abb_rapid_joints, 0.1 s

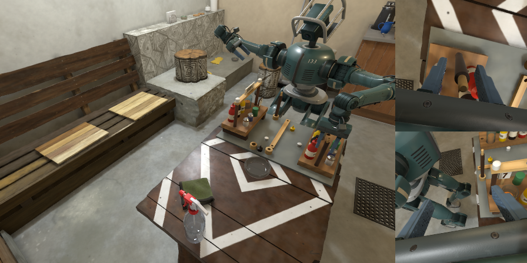R joints 131 76 -105 101 -20 96 -66, 325 -257 340, -25 79 -57, 95 30 0, 92. L joints 111 52 -108 77 -84 82 -146, 571 369 156, 20 4 -98, 18 -98 0, 45. Torso joints 241. Base. Camera 1406 485 784, -52 -58 -63, -73 68 -3
T_ROB_R: MoveAbsJ [131.0,76.3,-104.8,101.0,-20.3,96.0,-66.3], vmax, fine, tool0;
T_ROB_R: g_MoveTo 92.3;
T_ROB_L: MoveAbsJ [110.7,51.6,-108.2,76.6,-84.0,81.6,-146.0], vmax, fine, tool0;
T_ROB_L: g_MoveTo 45.0;
Set_torso [240.8];
Set_base [0.0,0.0,0.0];

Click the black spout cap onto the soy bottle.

T_ROB_R: MoveAbsJ [131.0,76.4,-104.8,101.0,-20.3,96.0,-66.3], vmax, fine, tool0;
T_ROB_L: MoveAbsJ [112.8,50.8,-107.1,75.1,-83.1,84.8,-146.8], vmax, fine, tool0;
Set_base [0.0,-0.2,0.0];
